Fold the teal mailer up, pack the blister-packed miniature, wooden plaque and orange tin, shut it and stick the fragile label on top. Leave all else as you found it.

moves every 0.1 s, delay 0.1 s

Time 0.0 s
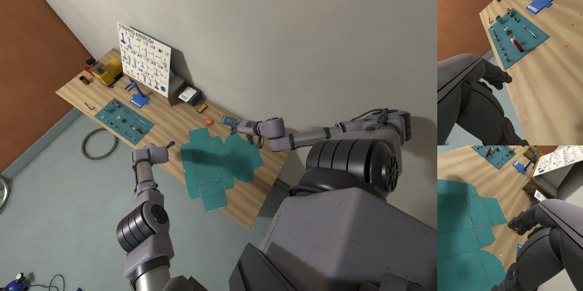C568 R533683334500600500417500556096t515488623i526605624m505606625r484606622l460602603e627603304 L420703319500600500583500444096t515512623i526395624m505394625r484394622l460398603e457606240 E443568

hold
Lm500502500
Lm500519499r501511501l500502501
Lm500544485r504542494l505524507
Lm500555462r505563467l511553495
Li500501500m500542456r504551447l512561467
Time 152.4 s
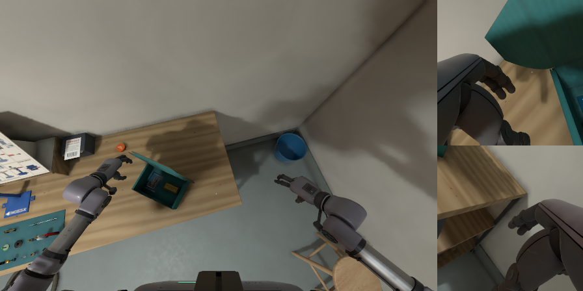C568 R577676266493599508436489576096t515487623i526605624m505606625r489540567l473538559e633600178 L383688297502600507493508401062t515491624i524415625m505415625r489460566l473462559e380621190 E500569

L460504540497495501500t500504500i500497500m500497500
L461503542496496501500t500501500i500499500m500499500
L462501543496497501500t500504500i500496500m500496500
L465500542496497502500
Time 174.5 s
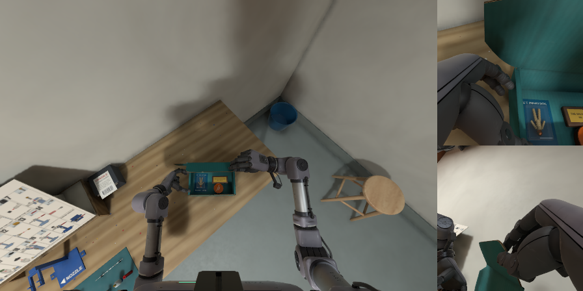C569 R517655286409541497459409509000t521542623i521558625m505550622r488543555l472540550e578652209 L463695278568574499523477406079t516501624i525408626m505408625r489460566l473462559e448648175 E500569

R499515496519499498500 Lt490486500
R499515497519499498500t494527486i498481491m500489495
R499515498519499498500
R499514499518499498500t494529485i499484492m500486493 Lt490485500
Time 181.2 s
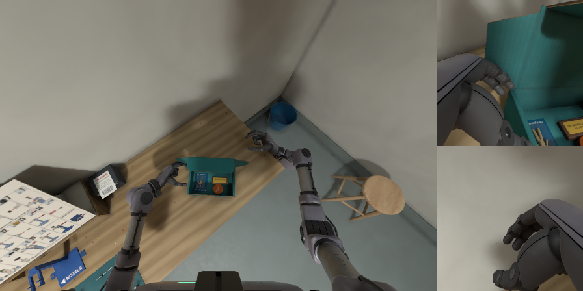C569 R537670319401495491492483598039t515520625i523574625m505574625r489540566l473538559e583649225 L461692285574567502498505400076t515499625i525408626m505408625r489460566l473462559e427647180 E500569

R488508498483503502500
R492505498489502502500
R497502499
hold
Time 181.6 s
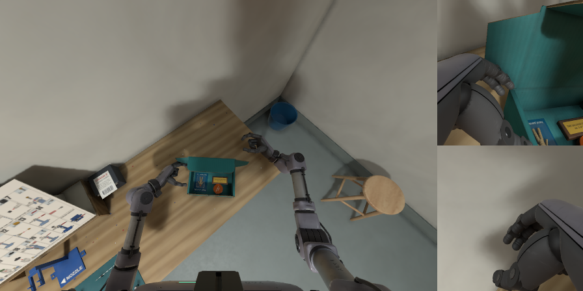C569 R533672319401491495495500600039t515520625i523574625m505574625r489540566l473538559e580650220 L461692285574567502498505400076t515499625i525408626m505408625r489460566l473462559e427648180 E500569

hold
L488494501
L478489501
L481492501
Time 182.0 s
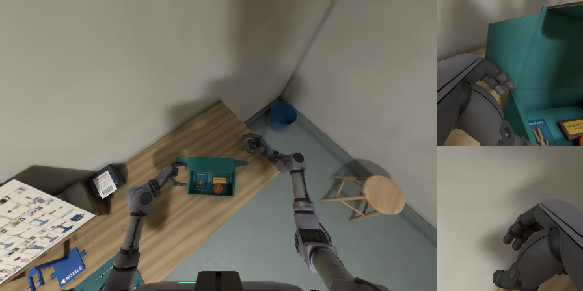C569 R533672319400491495495500600039t515520625i523574625m505574625r489540566l473538559e580650220 L457690286574567502498505400076t515499625i525408626m505408625r489460566l473462559e420645180 E500569

hold
hold
L501500500
R500500496 L502500498500501500500
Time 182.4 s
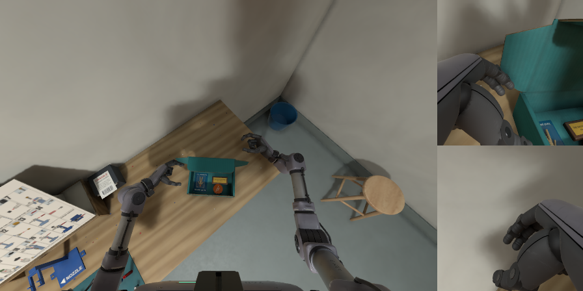C569 R533672319400491495495500600039t515520625i523574625m505574625r489540566l473538559e580650220 L455689286574567502498505400076t515499625i525408626m505408625r489460566l473462559e417645180 E500569

R505500477500504500500 L513505488500504500500
R509500459500507500500 L522511478500507500500
R507500465 L518510480
R502499488500502501500 L506503494500502500500
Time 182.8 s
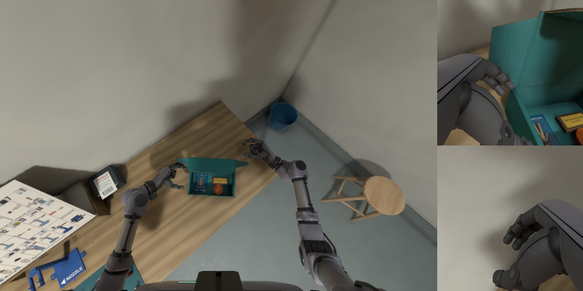C569 R536672306400492501501500600039t515520625i523574625m505574625r489540566l473538559e584650206 L462692278574567497491504400076t515499625i525408626m505408625r489460566l473462559e423645177 E500569

R499498502
R500500501500500500500
R500501499
hold
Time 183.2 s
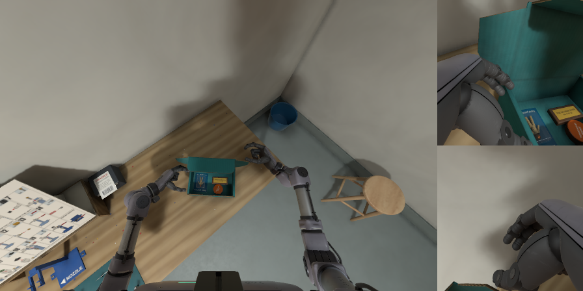C569 R536672307400491502502500600039t515520625i523574625m505574625r489540566l473538559e584650205 L462692279574567496491505401076t515499625i525408626m505408625r489460566l473462559e423645177 E500569

hold
hold
R500500499 L502505499
R499500499 L504509499
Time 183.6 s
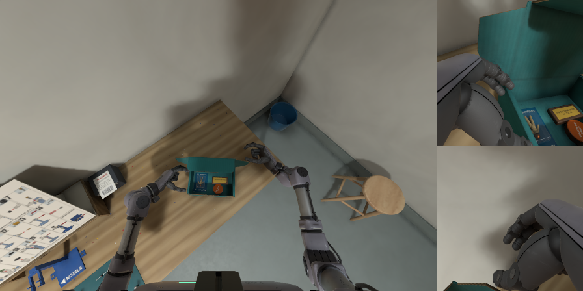C569 R535672307400491502502500600039t515520625i523574625m505574625r489540566l473538559e584650205 L462692279574567496491505401076t515499625i525408626m505408625r489460566l473462559e423646177 E500569

R499500498 L504511500
R498500496 L501510501
R498501487 L499507500500499500500
R499503477500499500500t500499500i500501500m500501500
